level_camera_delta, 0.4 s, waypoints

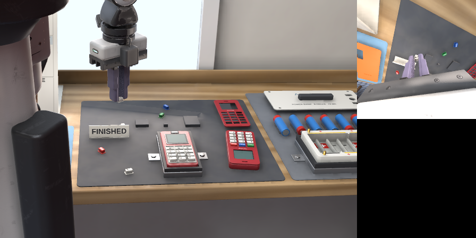R -98 485 1034, 0 100 1, 73 -1 68, 12. Base. Camera 554, 2 46 89, 100 -5 0

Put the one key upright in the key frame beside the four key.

R576503404499547500498 B500500500
